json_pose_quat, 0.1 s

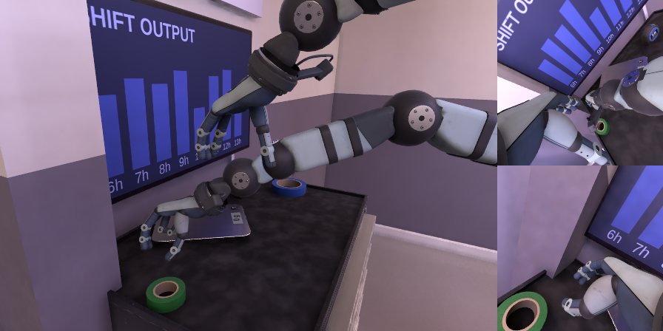R 707 103 54, 15 44 -88, 98 7 20, 36, tips 13 15 104, 20 63 105, 5 64 105, -9 34 55. L 556 78 245, 0 0 -100, -100 0 0, 81, tips 13 10 103, 18 -89 104, 3 -89 105, -11 -90 102. Camera 352 440 357, 44 -85 -29, -88 -47 2
{"right": {"position": [0.707, 0.103, 0.054], "rotation": [0.095, -0.643, -0.727, -0.222], "gripper": 0.036, "thumb": [0.013, 0.015, 0.104], "index": [0.020, 0.063, 0.105], "middle": [0.005, 0.064, 0.105], "ring": [-0.009, 0.034, 0.055]}, "left": {"position": [0.556, 0.078, 0.245], "rotation": [0.001, 0.707, -0.707, -0.001], "gripper": 0.081, "thumb": [0.013, 0.010, 0.103], "index": [0.018, -0.089, 0.104], "middle": [0.003, -0.089, 0.105], "ring": [-0.011, -0.090, 0.102]}}

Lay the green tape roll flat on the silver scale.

{"right": {"position": [0.676, 0.115, 0.057], "rotation": [0.107, -0.605, -0.759, -0.215], "index": [0.020, 0.064, 0.105], "ring": [-0.009, 0.034, 0.056]}, "left": {"position": [0.555, 0.078, 0.246], "rotation": [0.000, 0.707, -0.707, 0.000]}}
